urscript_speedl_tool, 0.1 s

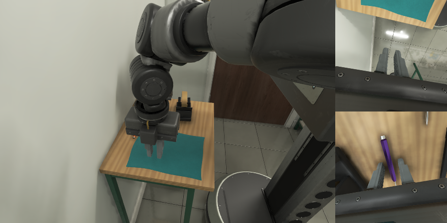R -36 577 723, 0 100 0, -98 0 18, 31. L -32 382 306, 0 100 0, 98 0 -20, 14. Base. Camera 589, 0 63 77, 100 0 0

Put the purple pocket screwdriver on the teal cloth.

speedl(in_tool([-0.001, 0.000, -0.040, -0.01, 0.03, 0.01]), a=5) # right
rq_move(255) # right
speedl(in_tool([0.000, 0.000, 0.000, 0.00, 0.00, 0.00]), a=5) # left
rq_move(222) # left
set_base([0.000, 0.000, 0.00])
